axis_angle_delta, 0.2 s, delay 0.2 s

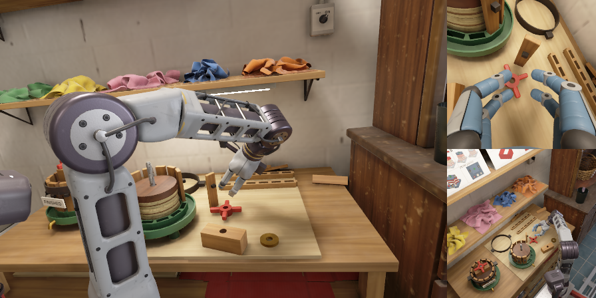R 650 -146 121, 43 48 -76, 89 -36 27, 29, tips 19 -22 146, 18 23 146, -18 23 146, -18 -23 146. Base. Camera -54 -240 458, 94 14 -31, 11 -99 -11

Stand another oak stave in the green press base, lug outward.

position: 3.0 3.0 2.8; rotation: -0.76 -0.09 0.65 36.1; gripper: 2.5; thumb: 0.0 0.1 0.0; index: 0.0 -0.3 0.0; middle: 0.0 -0.2 0.0; ring: 0.0 0.2 0.0
